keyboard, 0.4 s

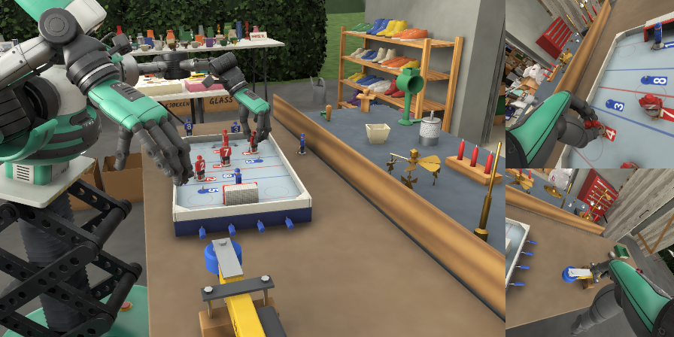R -160 241 580, 0 100 0, 94 1 -35, 96, tips 15 -12 123, 21 106 124, 4 106 125, -13 107 122, -28 104 102. L -7 382 1116, 0 100 0, -86 0 51, 11, tips 15 -31 125, 24 -56 126, 7 -58 125, -10 -43 56, -22 -41 51. Base. Camera 468, -1 39 92, 100 3 0

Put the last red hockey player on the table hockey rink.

L> z13 thumb 0 9 0 index -1 -11 0 middle 0 -9 0 ring 0 1 4 little -1 0 1
